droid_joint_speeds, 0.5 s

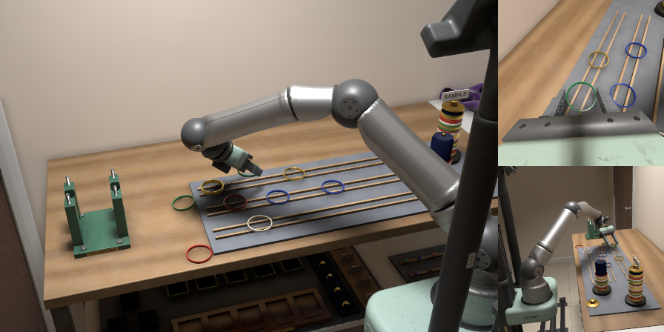R joints -38 47 21 70 -54 92 -51, 527 348 71, 33 -62 -71, -88 -47 0, 59. Torso joints 441. Camera -667 688 856, 81 -23 -53, -29 -96 -2

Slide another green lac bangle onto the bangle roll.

[0.29, -0.51, 0.03, 0.68, 0.13, -0.12, 0.13, 0.51, 0.000]
